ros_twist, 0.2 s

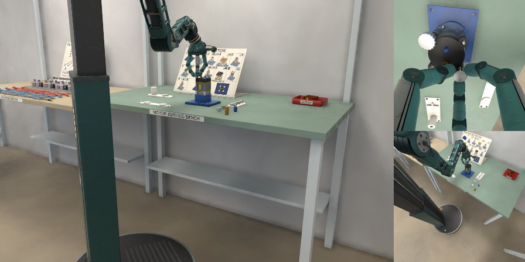R 427 334 1001, 0 0 -100, -99 -17 0, 17, tips 0 -16 151, 15 9 151, -15 9 152. Base. Camera -228 -1204 1166, 38 89 -26, 92 -39 0

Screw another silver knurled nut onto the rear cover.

twist: {linear: {x: -0.002, y: 0.000, z: 0.000}, angular: {x: 0.02, y: 0.01, z: -2.21}}
gripper: {position: 0.001}
thumb: {thumb_x: 0.000, thumb_y: 0.006, thumb_z: -0.006}
index: {index_x: -0.007, index_y: -0.004, index_z: -0.004}
middle: {middle_x: 0.010, middle_y: -0.007, middle_z: -0.006}
cmd_vel: {linear: {x: 0.000, y: 0.000}, angular: {z: 0.00}}
